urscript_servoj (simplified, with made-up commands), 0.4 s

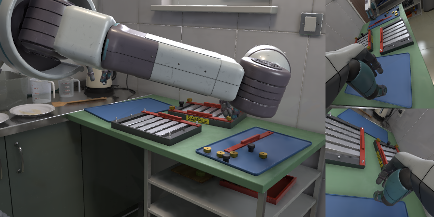R joints 95 51 -69 87 99 -62 -42, 792 -229 102, 1 1 -100, 35 94 1, 20, tips 21 38 153, 29 78 155, 6 78 154. L joints 88 80 -63 105 112 -63 -49, 627 421 165, 0 0 -100, -41 91 0, 35, tips 21 -30 154, 30 -85 154, 5 -86 154. Torso joints 434. Base. Camera -315 -945 477, 69 67 -27, 71 -71 2
right: servoj([1.6519, 0.8844, -1.2116, 1.5154, 1.7365, -1.0773, -0.7312])
right: rq_move(211)
right: set_thumb([0.021, 0.038, 0.153])
right: set_index([0.029, 0.078, 0.155])
right: set_middle([0.006, 0.078, 0.154])
left: servoj([1.5418, 1.4019, -1.1023, 1.8275, 1.9555, -1.0951, -0.8568])
left: rq_move(180)
left: set_thumb([0.021, -0.030, 0.154])
left: set_index([0.030, -0.085, 0.154])
left: set_middle([0.005, -0.086, 0.154])
set_torso([0.434])
set_base([0.000, 0.000, 0.0000])

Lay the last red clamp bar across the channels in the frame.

right: servoj([1.6585, 0.8400, -1.1839, 1.2595, 1.8992, -1.3115, -1.2095])
right: set_middle([0.006, 0.079, 0.154])
left: rq_move(181)
left: set_index([0.030, -0.084, 0.155])
left: set_middle([0.006, -0.085, 0.154])
set_base([0.000, 0.000, 0.0003])
